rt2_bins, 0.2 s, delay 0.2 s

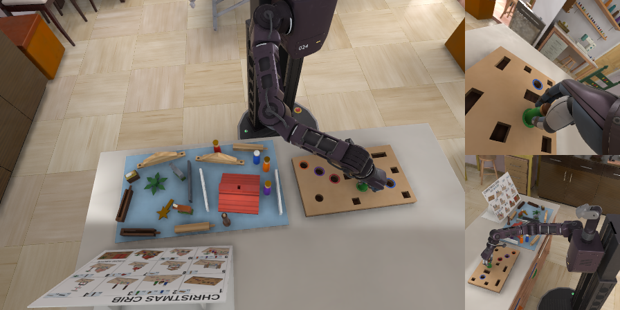R 621 -63 799, -1 2 -100, 53 85 1, 15, tips 12 24 105, 20 51 105, 6 53 105, -8 36 47, -18 35 43. Base. Camera 766 -537 1597, -47 13 -87, 39 92 -7

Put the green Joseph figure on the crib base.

0 128 128 128 128 128 128 194 128 120 130 128 133 129 129 134 130 128 128 128 128 128 128 128 128 128
